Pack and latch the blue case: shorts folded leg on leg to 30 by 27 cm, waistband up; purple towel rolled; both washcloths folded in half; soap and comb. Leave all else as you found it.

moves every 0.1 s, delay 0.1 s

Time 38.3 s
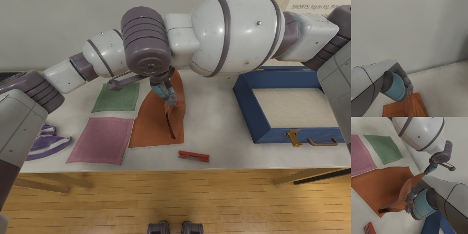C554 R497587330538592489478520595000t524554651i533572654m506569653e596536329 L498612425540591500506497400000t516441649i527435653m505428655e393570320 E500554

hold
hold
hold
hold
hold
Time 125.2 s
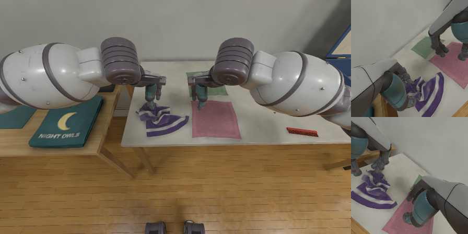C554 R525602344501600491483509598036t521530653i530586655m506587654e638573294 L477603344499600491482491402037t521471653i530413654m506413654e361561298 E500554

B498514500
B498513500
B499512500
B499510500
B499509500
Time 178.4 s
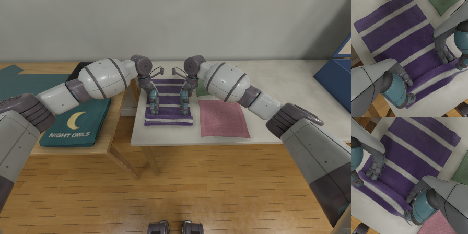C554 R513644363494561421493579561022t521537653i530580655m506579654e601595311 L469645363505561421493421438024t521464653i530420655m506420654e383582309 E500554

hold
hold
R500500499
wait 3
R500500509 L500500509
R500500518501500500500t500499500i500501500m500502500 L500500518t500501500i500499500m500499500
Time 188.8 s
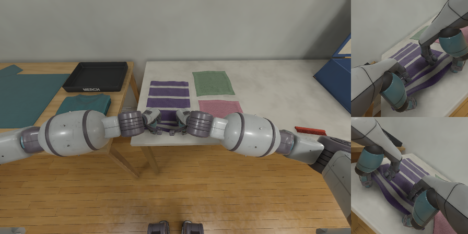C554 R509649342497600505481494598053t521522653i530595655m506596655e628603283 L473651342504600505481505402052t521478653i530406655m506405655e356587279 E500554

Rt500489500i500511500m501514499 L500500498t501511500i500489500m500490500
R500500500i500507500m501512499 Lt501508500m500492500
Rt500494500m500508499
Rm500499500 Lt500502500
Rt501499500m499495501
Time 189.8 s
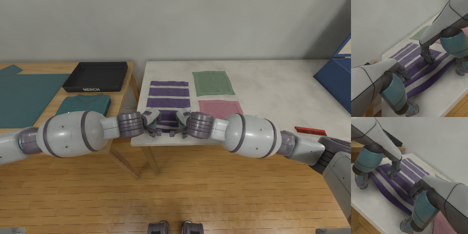C554 R509649340497600505481494598077t521509653i530606655m506607655e628604283 L473650340504600505481505402077t521491653i530394655m505393655e355587278 E500554

R500500493 L500500491
R500500492 L500500490
R500500493 L500501490
R500500494 L500500491
R500500495 L500500493
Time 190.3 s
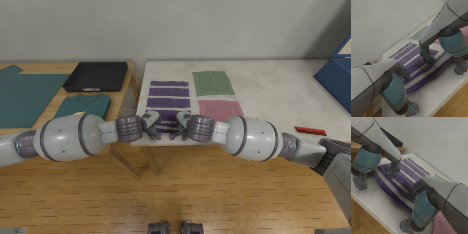C554 R509649337497600505481494598077t521509653i530607655m506607655e629604282 L473650336504600505481505402077t521491653i530394655m505393655e355587277 E500554

R500500496 L500500495
hold
L500500499
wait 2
R500499500t500501500 L500499500
R500497501i500499500m500499500 L500497500t500499500i500501500m500501500
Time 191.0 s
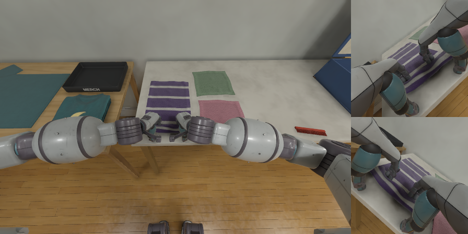C554 R509649336497600505481494598077t521509653i530607655m506607655e629605281 L473650334504600505481505402077t521491653i530394655m505393655e354587276 E500554

R500494501t500503500i500498500 L500494500t500496500i500502500
R500493501t500501500i500499500e501494504 L500493501t500499500i500501500e499494504
R501492501t500502500i500499500m500499500 L499492501t500498500i500501500m500501500
R501492501t500506500i500497500m500497500 L499492501t500495500i500504500m500503500
R501493500t500502500i500498500 L499493500t500501500i501500500m501500500
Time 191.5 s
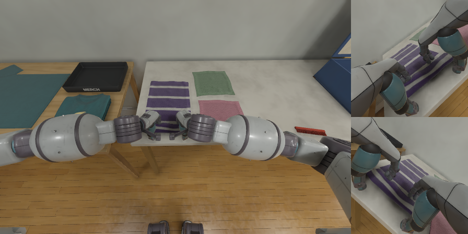C554 R509646336497600505481494598074t521511653i530605655m506606655e629603282 L473647335503600505481505402073t522489653i530395655m506394655e354586277 E500554

R501494500t500503500i500498500 L500494500t500497500i500503500m500502500
R501496501t500499500m500499500 L500496501t499500500i500501500
R501498501t500502500i500498500 L499497501500499500500t500498500m500501500
R501499500500501500500t500506500i500496500m500498500 Lt500494500i500504500m500502500
R502499499501502500500t500502500i500497500m500497500 L498500501500498500500t500498500i500503500m500503500
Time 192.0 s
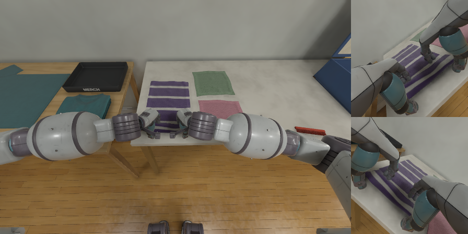C554 R510644336497600505481494598067t522515653i530602655m506603655e629602283 L472645335504600505482505402068t521486653i530398655m506396655e353585277 E500554

R503500498501503500500t500502500i500496500m500495500 L497501501501498500500t500497500i500504500m500505500
R504500498501503500500t500502500m500498500 L496500502501497500500i500501500m500501500
R504501498t499500500i500499500m500499500 L496500502501497500500t500495500i500504500m500501500
R504500498500502500500t500503500i500497500m500497500 L496500502t500499500i500503500m500503500
R505501498500503500500t500504500i500495500m500495500 L496501501500498500500t500496500i500505500m500505500
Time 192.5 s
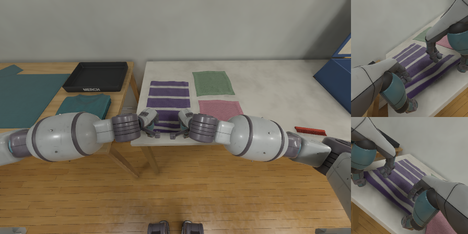C554 R511643336497600506485493599060t521519653i530598655m506599655e630603282 L471645336503600506486507401059t522481653i530403655m506400655e353585276 E500554

R505500498501503501500i500495500m500495500 L496500502501498500500t500496500i500505500m500505500
R505500498501502500500t500504500i500495500m500495500 L496500502501497500500m500505500
R505500498501502500500t500501500i500499500m500499500 L495500502t500496500i500504500m500505500
R505500498501502500500t500505499i500496499m500498499 L495501502500498500500t500496500i500503500m500506500
R505501499500503500500t500501500i500497500m500497500 L495501503501498500500t500497499i500503499m500501499
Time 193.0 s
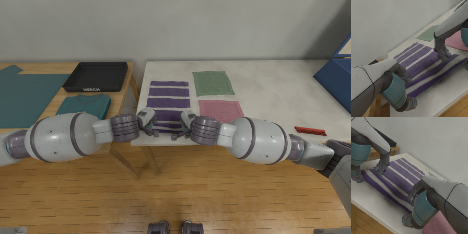C554 R514644335496600508489492599049t522523653i530592655m506593655e631603279 L468645337503600507489507401047t522476654i530410655m506408655e352585275 E500554

R505500499500503500500t500504500i500495500m500495500 L496501503501497499500t500499500i500502500m500501500
R504501499t500503500 L496501503t499497500i500504500m500504500
R504501500501501500500t500504500i500495500m500495500 L497502503500498500500t499496500
R503502502t500504500i500495500m500495500 L497502503t500495500i500505500m500505500
R502503503i500495500m500495500 L498502502t500495500i500504500m500505500
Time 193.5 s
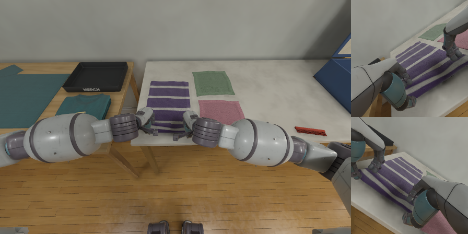C554 R516644334496600509493491599037t522528653i530585655m506587655e633603278 L467646339504600508493508401037t521471653i530415655m506413655e352585274 E500554

R501503503t499504500m500496500 L498502502t500496500
Rt499504500i500499500 Lt500499500m500501500
Rt500501500i500499500m500499500 Lt500495499i500504499m500502499
Rt500504499i500497499m500498499 Lt500501500i501500500m500501500
Rt500502500i500501500m499500500 Lt500496499i500502499
Rt500503500i500498500m500499500 Lt500493498i500504499m500503499
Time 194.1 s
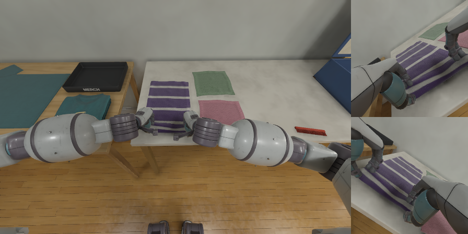C554 R516645335496600509493491599028t521533653i530581654m506582654e633603277 L466646339503600508493508401026t522465653i530420654m506418654e352585274 E500554

R501501500t501506499i500497500m500498500 L500501499t500500501i500499500m499500500
R501503500t500499500i500501500m500501500 L500503495t500503501m500499500
R500506500m500501500e501499500 L500507493i500496501
R499510500e500501500 L500511494
R500512500 L500512497
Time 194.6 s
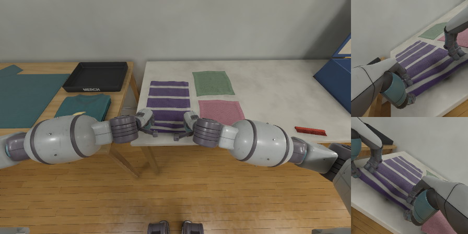C554 R517646335496600509493491599025t522536653i530581654m506581654e633603277 L466647338503600508493508401027t521465653i530419654m506418654e352586273 E500554

R500512499 L500512499e500502500
R500508500 L500507500
L500504500
Lm500499501
Rm500501501
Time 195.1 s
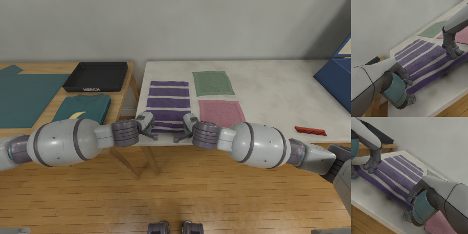C554 R517649336496599509493490599027t521534653i530582654m506581654e633604276 L466651337503600509493509401027t521466653i530418654m506418654e352587273 E500554

hold
Rt500501500m500500501 Lt500498500i500500501m500501501
Rm500501501 L500504501t500497500i500501500m500500501
Rt501506499i500497499m500499500 Lt501492498i500504499m500502499
R500504501t501512497i500493498m500497499 Lt501487497i500508498m500504499
Rt501515496i500490498m500496499 Lt500501500i500500501m500500501
Li500498501m500498501
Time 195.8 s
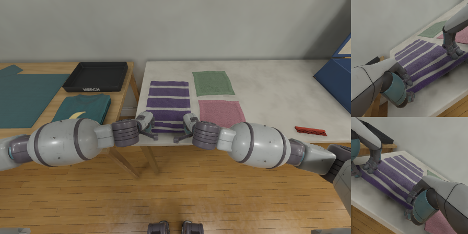C554 R517649336497599510493490599016t522542651i530578653m506580653e633604276 L466651337503600509493509401014t522457651i530423654m506421653e352587273 E500554

Rt499491503i500504502m500501502 Lt499503501i500499500m500499501
Rt499492503i500504501 Lt500496499i500502499m500501500
Rt500498501i499500500m500500501 Lt500500501i500500501m500500501
Rt501510497i500494498m500497499 L500504501t500501501i500499501m500499501
R500504501t501508498i500496499m500498500 L500503501t500496499i500503499m500501500
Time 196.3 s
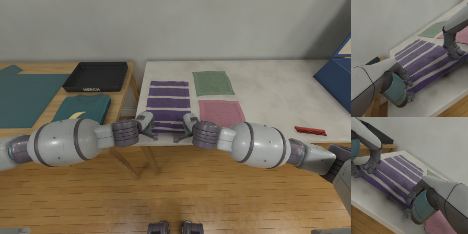C554 R517649336496599510493490599014t522542652i529576653m506578653e633604276 L466651337503600509493509401018t522460653i530423654m506421654e352587273 E500554

R500504502t499496502i500502501m500499501 L500504502t501487496i500507497m500504499
R500503502t499493502i500504501m500503501 L500504502t501485495i500509497m500505499
R500503502t500501500i500500501m500501501 L500503502t501489497
R500503502t501511497i500495499m500499500 L499503502
R500503503t501514496i500494498m500498500
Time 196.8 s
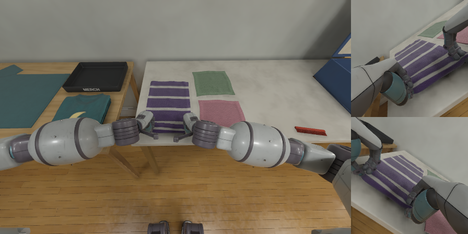C554 R516649337496599509493490599010t522544652i530574653m506576652e633604277 L466651338503600509493509401001t523448649i530429652m506425653e352587273 E500554

R500504503i500494498m500498500 L500503502i500504499m500502500
R501504503 L500503502t500496499
R501503503 L500503503
R501503503m500499501 L499503503t501495499i499503500
R500504503 L499503503m500501501
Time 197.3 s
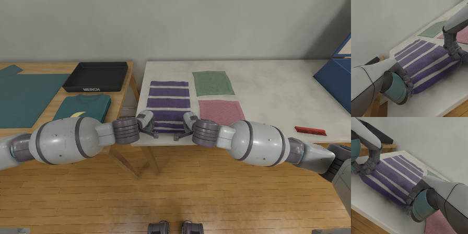C554 R517649338496600509493490599003t523549651i530572653m506573652e633604277 L466651339503600508493509401000t522448650i530432652m506428652e352587274 E500554

Rt500508498i500494499 Lt501495498i500503499m500501500
Lt500494498i500504499m500502500
Rt500509497
Rt500510497i500493498m500499500 L500503501
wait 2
R501500504496500500500t499511496m500499500 L499499503497500500500m500501500
R502495508493500500500 L498494506493500500500
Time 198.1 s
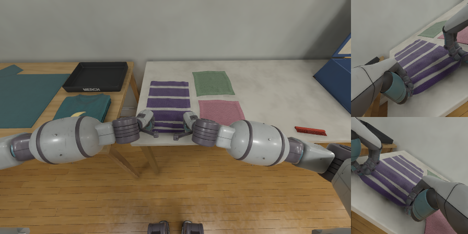C554 R516649338496600509493491599002t524549652i530571653m506571652e632604277 L466651340504600508493508401000t522447650i530432652m506429652e352587274 E500554

R502489513489500500500 L498488510489500500500i500505498
R502484515486500500500e495483521 L498483512486500500500t502494498m500501500
R502481516483500500500m500498500e493481525 L499481512484500500500
R501481516482500500500 L499482513482500500500t500509503i500495502m500497502
R500486515481500500500 L499486512481500500500t500506504i500499502m500500503
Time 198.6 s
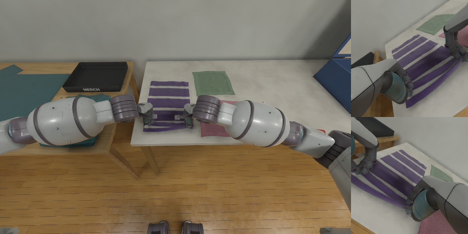C554 R518643343496599487493513599001t523550651i530571653m506571653e631598285 L465644343503599487493487401000t521446650i530432653m506431652e354581280 E500554

R500488515481500500500i500492498 L499488514481500500500m500501502e511487523
R500491514480500500500 L500491513481500500500t500499501i500503500m500504500
R500493513481500500500 L500492513481500500500t500496500i500505500m500505500
R500496510484500500500t500511496 L501495509483500500500t500498500i500501500m500501500
R500498505491500500500 L500498506t501492497i500504498m500502499
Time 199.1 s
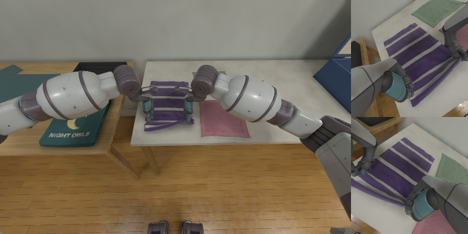C555 R518637349496588453493547588001t523549651i530570654m506570653e622594297 L465639349504588453493453412000t521450653i530433655m506434655e361576293 E500554

L500499502497500500500t502485495i499509496m500504498
R500499499 Lt502483494i499511496m500505498
Lt501491497i500507498m500502499
L500501499t501500500i501502500m500499501
hold
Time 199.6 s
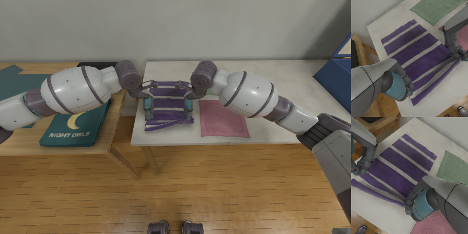C554 R518637349496587451493549587001t522549651i530570654m506570653e622593298 L465638349504587451493451413000t521446652i530433654m506436653e362576294 E500554

L500500500i500501500
R500500499501500500500 L500499499502500500500t500499499
R500500498503500500500 L501500497504500500500t500499499
R499501497504500500500 L501501494505500500500t500503500i500499500m500498500
R499502497505500500500 L501502493506500500500t500505501i500498500m500497500
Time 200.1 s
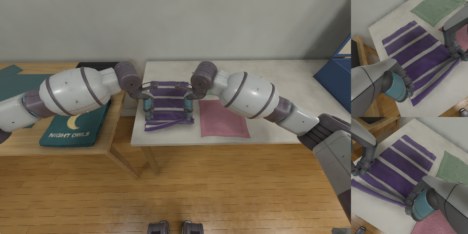C554 R518637349496588453493547588001t522549651i530570654m506570653e622594297 L465638349504588453493454412000t521448652i530433655m506435654e361576293 E500554

R499503496506500500500 L500502492507500500500t500509501i500494500m500493500
R500503496506500500500 L501502492508500500500t501504501i499498500m500496500
R500503495506500500500 L501502492508500500500t501505500i499495500m500495500
R500504495506500500500 L501502493508500500500t501502500i500498500m500498500
R500504495506500500500 L501503493508500500500t500505500i500495500m500495500
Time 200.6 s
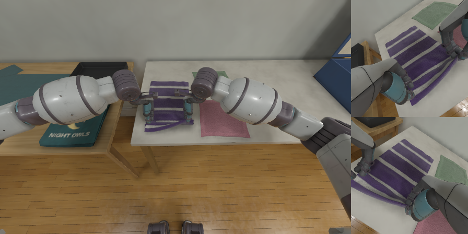C554 R517638348496592462493538592001t522550651i530571654m506570653e624595295 L466639345503594465493465406008t521456653i530428655m506428654e358577289 E500554

R500504495506500500500 L502503493508500500500t500502500i500499500m500498500
R499504495506500500500i499492497 L501504493508500500500t500504500i500496500m500496500
R499505495506500500500 L501503494508500500500t500502500i500498500m500498500
R499504495507500500500 L500503495508500500500t500505500i500495500m500495500
R500504495507500500500 L501504495508500500500t500502500i500498500m500498500
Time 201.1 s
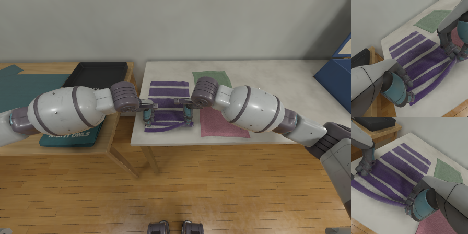C554 R517641346496596472493527596000t522550651i530571654m506570653e627596291 L466641343503598479493479402017t521461653i530423655m506423654e356579284 E500554

R500505494507500500500 L501504495507500500500t500505500i500496500m500496500
R500505494508500500500 L501504495508500500500t500502500i500498500m500498500
R499505493508499500500 L500504496508500500500t500505500i500495500m500495500e496502493
R499505493508500500500 L500505495508500500500t500502500i500498500m500498500
R499506493508500500500 L500504497508500500500t500505500i500495500m500496500
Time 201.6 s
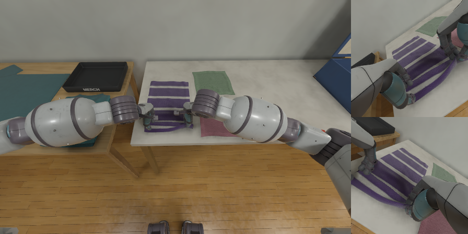C554 R517643343497599485493514599000t522550651i530571654m506570653e629598287 L466643341503600492493493400028t521466653i530418655m506418654e354581280 E500554

R499507493508500500500 L501505496507500500500t500502500i500498500m500498500
R500506493507500500500e504502492 L501505497507500500500t500505500i500495500m500495500
R500505494506500500500 L501504497506500500500t500502500i500499500m500498500
R500503496505500500500 L500503498505500500500t500504500i500496500m500496500
R499503497t501511497 L500503499
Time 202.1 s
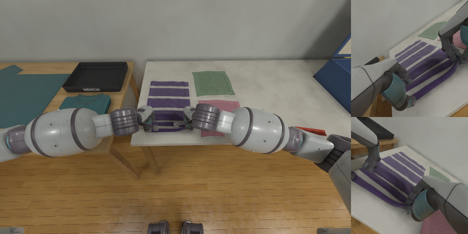C554 R517646341497600498493502600000t522550651i530571654m506570653e631600283 L467645340503600504493505400037t521471653i530413655m506413654e353583277 E500554

L500502500501500500500
hold
Rm500497499
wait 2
Rt501511496 L501501499
L502504498501500500500
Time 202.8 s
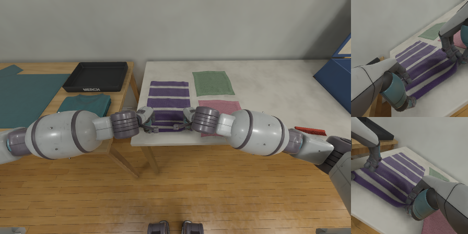C554 R516646340496600499493501600000t522551651i530572654m506570653e631601282 L467645340503600506493506400042t521473653i530411655m506411654e352584276 E500554

L503507498
L502509498501500500500
L501510499501500500500
L501511499
L500509500
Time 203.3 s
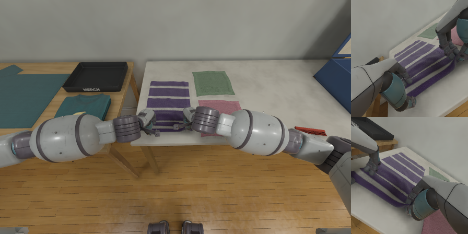C554 R516646340496600499493501600000t522551651i530572654m506571653e631601282 L468649339503600508493508401042t521473653i530411655m506411654e353586275 E500554

L500507500
hold
Lt501500500
hold
Lt501501500m500500501
hold
Lt501499500i500502500m500502500
L500503501t501496500i500503500m500501500
Lt501490499i500507499m500502499
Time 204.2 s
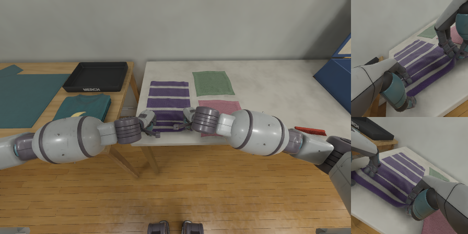C554 R516646340496600499493501600000t522551651i530572654m506571653e631601282 L468651339504600508493508401042t521473653i530411655m506411655e354588275 E500554

Lt502484497i500510498m500504499
Lt501485497i500511498m500505499
L499502500t501486496i500511497m500506499
L499502501t501489497i500510498m500506499
L499502502t500494499i500506499
